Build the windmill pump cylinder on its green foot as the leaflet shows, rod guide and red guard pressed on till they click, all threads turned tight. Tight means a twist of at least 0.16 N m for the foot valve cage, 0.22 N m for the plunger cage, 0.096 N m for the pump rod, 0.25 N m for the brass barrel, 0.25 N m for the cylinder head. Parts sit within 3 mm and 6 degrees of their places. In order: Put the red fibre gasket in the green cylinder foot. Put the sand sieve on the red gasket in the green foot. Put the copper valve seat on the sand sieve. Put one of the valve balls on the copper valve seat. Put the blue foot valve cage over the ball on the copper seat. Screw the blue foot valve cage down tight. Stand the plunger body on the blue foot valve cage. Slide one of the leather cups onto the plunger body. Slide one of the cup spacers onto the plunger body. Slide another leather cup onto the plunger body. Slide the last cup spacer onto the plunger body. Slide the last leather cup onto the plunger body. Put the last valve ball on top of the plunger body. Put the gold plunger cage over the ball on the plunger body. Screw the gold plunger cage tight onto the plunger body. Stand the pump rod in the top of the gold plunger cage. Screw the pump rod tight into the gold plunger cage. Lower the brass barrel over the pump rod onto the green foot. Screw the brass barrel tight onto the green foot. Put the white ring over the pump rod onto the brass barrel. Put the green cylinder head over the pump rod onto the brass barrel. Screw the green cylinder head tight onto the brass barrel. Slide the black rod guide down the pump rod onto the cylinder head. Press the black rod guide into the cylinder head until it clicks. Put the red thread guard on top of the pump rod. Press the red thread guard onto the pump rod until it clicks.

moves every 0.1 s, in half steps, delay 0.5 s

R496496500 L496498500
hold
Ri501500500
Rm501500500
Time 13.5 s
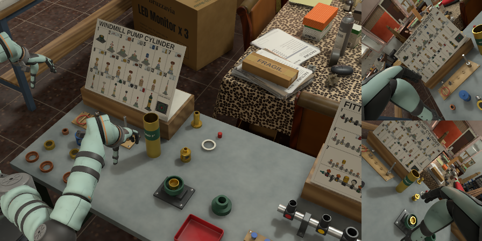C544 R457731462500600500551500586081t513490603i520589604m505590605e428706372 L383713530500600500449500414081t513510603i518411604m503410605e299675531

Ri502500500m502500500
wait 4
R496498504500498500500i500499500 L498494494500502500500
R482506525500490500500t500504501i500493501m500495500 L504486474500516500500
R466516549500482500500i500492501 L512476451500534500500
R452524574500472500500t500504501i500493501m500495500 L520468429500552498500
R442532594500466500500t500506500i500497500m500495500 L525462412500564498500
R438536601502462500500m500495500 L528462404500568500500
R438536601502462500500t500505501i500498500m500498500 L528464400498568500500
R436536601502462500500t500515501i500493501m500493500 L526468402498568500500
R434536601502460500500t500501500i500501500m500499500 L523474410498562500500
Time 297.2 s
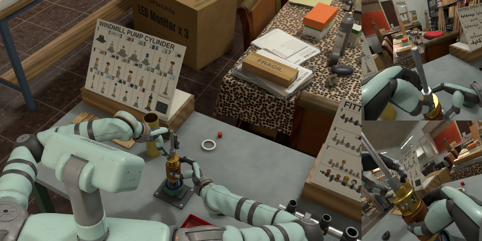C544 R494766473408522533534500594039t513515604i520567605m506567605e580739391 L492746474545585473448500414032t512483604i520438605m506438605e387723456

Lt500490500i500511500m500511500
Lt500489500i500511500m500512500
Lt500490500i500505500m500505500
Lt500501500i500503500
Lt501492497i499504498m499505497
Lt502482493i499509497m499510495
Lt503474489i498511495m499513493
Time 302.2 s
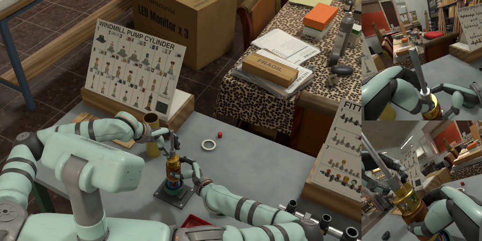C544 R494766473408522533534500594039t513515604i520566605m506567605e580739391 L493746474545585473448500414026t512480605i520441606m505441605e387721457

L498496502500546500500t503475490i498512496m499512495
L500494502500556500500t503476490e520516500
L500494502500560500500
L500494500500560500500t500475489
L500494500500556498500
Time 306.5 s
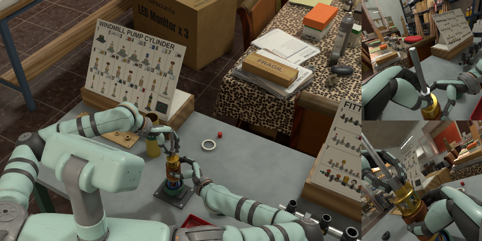C544 R494766473408522533534500594039t513515604i521566605m505566605e580739391 L493746474535585461425500433015t513475605i520448606m506447606e389722457

L500496500500546500500m499514494
L500496502500556500500
L500496500500558500500t501474488
L500496498500560500500
L500494496500556500500
L498494496500534500500t497474489m500512495
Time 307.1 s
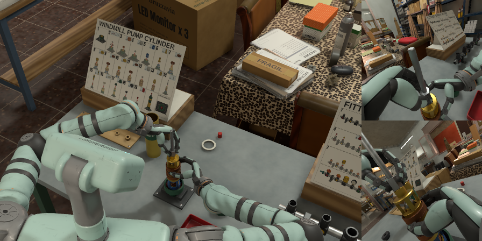C544 R494766473408522533534500594039t513515604i521566605m505567605e580739391 L493746474529585457417500444011t514473604i520450605m505449605e390722457

hold
hold
Lt497481493i498507498m501508497
Lt498493498i499502499m500503499
Lt500501500i500499500m500499500
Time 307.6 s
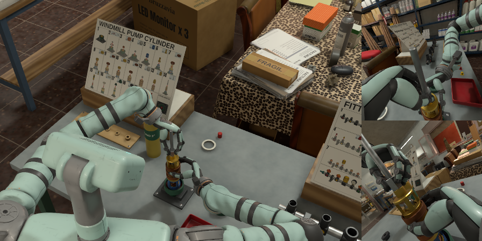C544 R494766473408522533534500594039t514515604i521566605m505566605e580739391 L493746474504585448400500493011t518473605i520450605m504450604e407722456

Lt500501500
Lt500502500i500499500m500498500
Lt500502500i500498500m500498500
Lt499506500i500495500m500494500
Lt497508500i500489500m501489501
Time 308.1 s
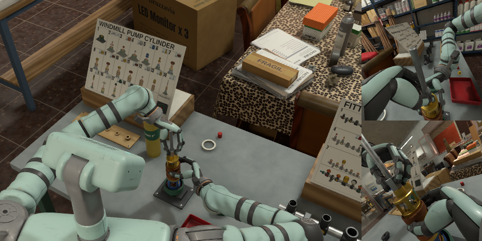C544 R494766473408522533534500594039t514515604i521566605m505566605e580739391 L493746474503585448400501495012t518474605i520449605m504450604e409721456

Lt496507499i500492500m501492500
Lt496504499i500496500m501496500
Lt497501500
Lt498500500
hold
hold
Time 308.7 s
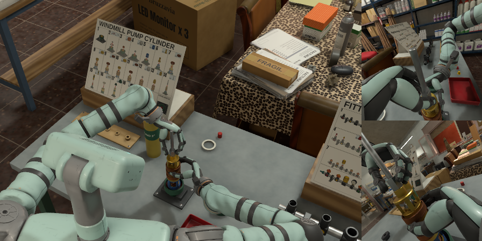C544 R494766473408522533534500594039t513515604i521566605m505566605e580739391 L493746474503585448400500495025t518480605i520443605m504442605e409721456

Rt500509498i499494499m500495499 L497494508t500506500i500494500m501494500
Rt501500500i500499500m500499500 L496490524t500511500i500489500m501489500
Rt500499500i500501500m500501500 L495484540t500516500i500484500m500484500
R498494496t500498500i500501500m500501500 L492478554500496500500t500516500i500485500m500484500
Rt500498500i500502500m500502500 L480476573500478500500i500489500
R500494496t500496500i500502500m500502500 L465478587500456500500
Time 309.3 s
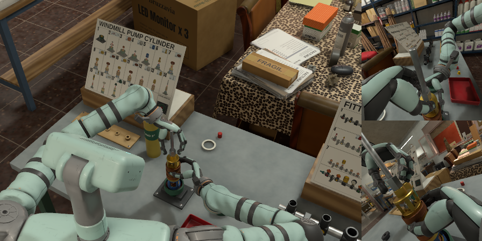C544 R494766473408522533534500594039t513515604i521566605m505566605e580739391 L493746474503585448400500495032t513483604i520438605m505438605e409721456

R509496493t500488500i500508500m500509500 L448484596500440500500
R519496489t500486500m500508500 L436488601498432498500
R535496485t500489500i499505500m500504500 L432496601498430498500
R550496482t500497500i499501500 L432504595498430498500
R549492484498496496500t500501500 L448512572500444498500
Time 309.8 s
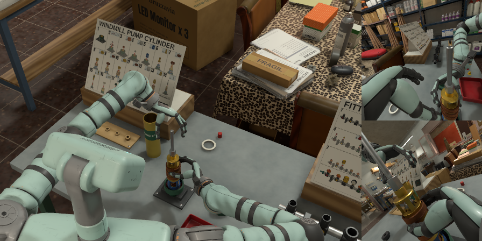C544 R494766473408522533534500594043t513514604i521569605m505569605e580739391 L490741491509584447401500483072t513503605i520418605m505418605e419713454

R545486490497490488500 L464520547500460498500
R550462506492478469500t500502500 L478522524500476498500
R557436521490464451500 L489518507502488498500
R560422529492460443500e499360534 L494510500502494500500
R560416531495460441500e492402525 Le498496500
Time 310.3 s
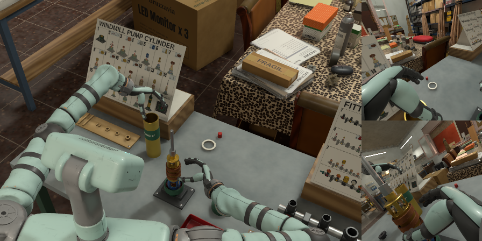C544 R504765470408523532533500594063t513501604i520576605m505576605e583737383 L475741518539583460430499429074t513504605i520417605m506417605e405713457

R558414531499460438500
R556416531505460438500
R552420530511460441500
R550420532515458441500
R548422532519458441500
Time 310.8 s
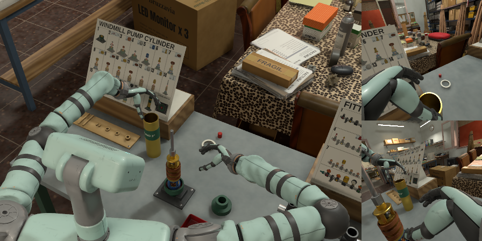C544 R519753473419558505505499600060t513503604i520576605m505575605e586709385 L472746524546583467442500418074t513504605i520417605m506417605e398716458

R544428532521460443500
R538442527522466454500
R530458520519474467500
R517478509512484481500
R506494502505492490500
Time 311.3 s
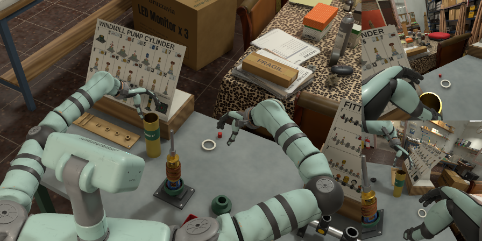C544 R535734481460591489470499596060t513503604i520576605m505575605e583697394 L472746524546583467442500419074t513504605i520417605m506417605e398716458

R500500500
R498502500502498496500
hold
R496498498
hold
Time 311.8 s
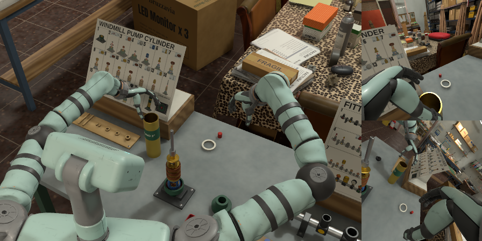C544 R547721488498600499445500583060t513503604i520576605m505575605e579694401 L472746524546583467442500419074t513504605i520417605m506417605e398716458

hold
L498520496
L496544496
L496546496
L496536496
L496526496
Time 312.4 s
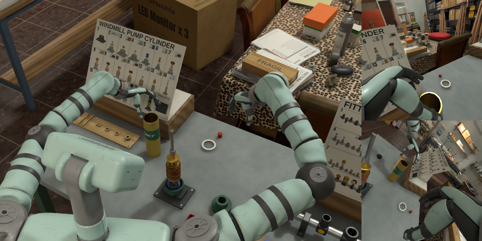C544 R547722488500600500444500583060t513503604i520576605m505575605e579694401 L472746524546583467442500419074t513504605i520417605m506417605e398716458

L496516494
L496508494
hold
hold
hold
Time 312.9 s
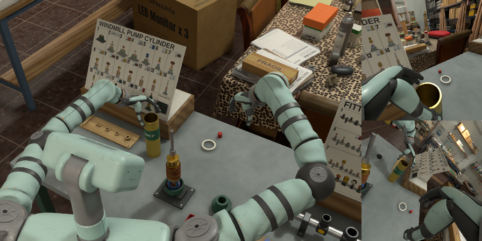C544 R547722489500600500444500583060t513503604i520576605m505575605e579694401 L472756524546583467442500419074t513504605i520417605m506417605e398721457

hold
hold
L498494496
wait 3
Lt500494500i500506500m500506500
Lt500489500i500511500m500512500
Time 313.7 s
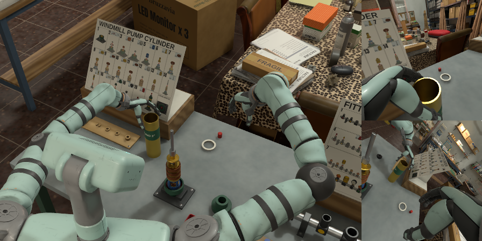C544 R547722488500600500444500583060t513503604i520576605m505575605e579694401 L472759523546583467442500419074t513504605i520417605m506417605e398723457

Lt500489500i500512500m500512500
Lt500489500i500512500m500512500
Lt500498500i500501500m500501500
Lt500488499i499504500m500504499
Lt501478497i499509499m500509498
Lt501472496i499512499m500512498
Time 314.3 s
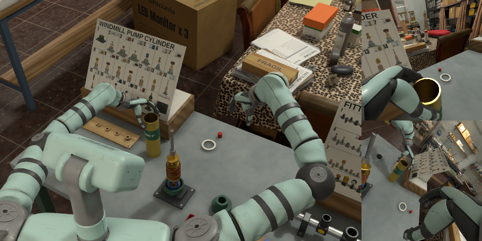C544 R547722488500600500444500583060t513503604i520576605m505575605e579694401 L472758523546583467442500419059t513496605i520425605m505425605e398722457

L496490496t501474496
L496480496t502471494i498515498m499515497
L496462496m499516497
L496442496500496498500
L497418492500490498500
L499398486500488500500e480446504
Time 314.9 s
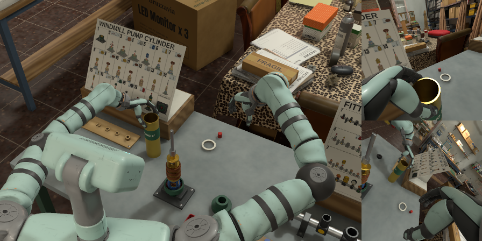C544 R547722488500600500444500583060t513503604i520576605m505575605e579694401 L472758523546583467442500419050t513492605i520429605m506429605e398723457

L500390480500486500500e478438504
L502390476500484498500e480440500
L506392472500486498500e486438497
L509394467500486500500
L509398461500486500500
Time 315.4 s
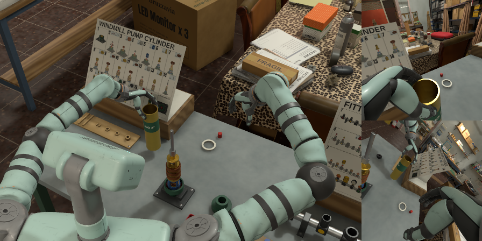C544 R547722489500600500444500583060t513503604i520576605m505575605e579694401 L472745523548582470446500416050t511492605i519430605m504429605e395717457

L511396457500486500500
L514400451500486500500
L514402447500484498500t505472494
L517406443500484498500
L519410439498486500500
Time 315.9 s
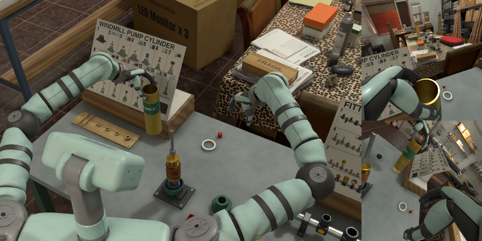C544 R547722489500600500444500583060t513503604i520576605m505575605e579695401 L475717516551583477459500409050t511492605i519430605m504429605e388700457

L521414433498486500500
L524418430500486500500e518434469
L526422426500486500500e521434466
L526430420500486500500
L526446422500486500500
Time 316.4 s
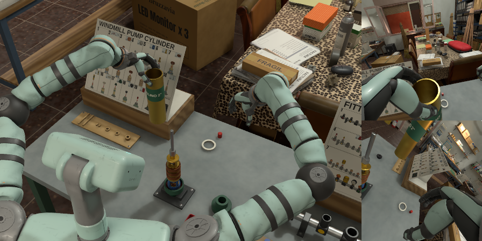C544 R547722489500600500444500583060t513503604i520576605m505575605e579695401 L480692503555582485473500404050t512492605i519430605m504429605e387682453

L524464428500488500500
L516484445500492500500
L507498468500494498500
L499520486
L496548494500498500500
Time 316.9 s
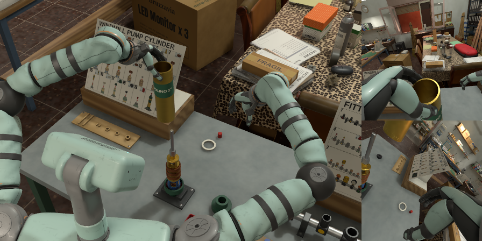C544 R547722488500600500444500583060t513503604i520576605m505575605e579694401 L488673484556583493487500401050t513492604i519430605m504430605e391663444

L496570496
L496586496
L496592496
L496586496
L494572496
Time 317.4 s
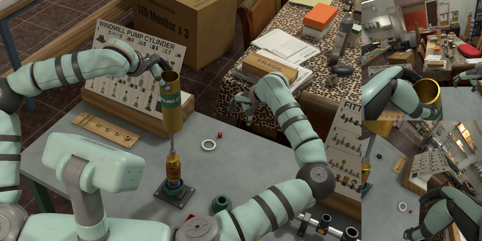C544 R547722489500600500444500583060t513503604i520576605m505575605e579694402 L492675474557582497494500400050t513492604i519430605m504430605e394657439

L494552496
L496528496t502471494
L496508496
hold
hold
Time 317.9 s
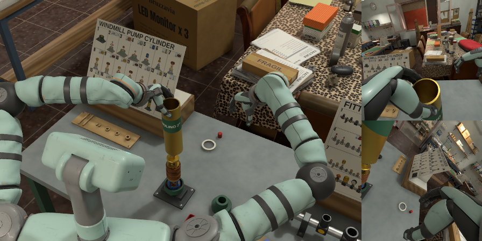C544 R547722489500600500444500583060t513503604i520576605m505575605e579694401 L492700474557582497494500400050t513492604i519430605m504430605e391665445

hold
Le498538520
Le505584541
Le513602543
Re498496502 Le523608536
